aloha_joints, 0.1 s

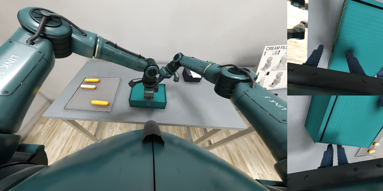R joints 79 10 -100 33 130 -68 -26, 609 -48 65, -8 57 -82, -60 63 49, 12. L joints 104 7 -122 89 106 -60 -16, 444 1 88, 0 -1 -100, 100 0 0, 60. Torso joints 450. Base. Head 4 50. Camera 105 5 524, 64 4 -77, 7 -100 0
[1.811, 0.122, -2.136, 1.558, 1.854, -1.050, -0.279, 0.54, 1.381, 0.177, -1.740, 0.584, 2.269, -1.193, -0.461, 0.11, 0.450, 0.000, 0.000, 0.000, 0.069, 0.874]

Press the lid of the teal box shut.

[1.822, 0.128, -2.124, 1.562, 1.866, -1.067, -0.283, 0.55, 1.406, 0.198, -1.729, 0.584, 2.262, -1.216, -0.459, 0.11, 0.450, 0.000, 0.000, 0.000, 0.069, 0.873]
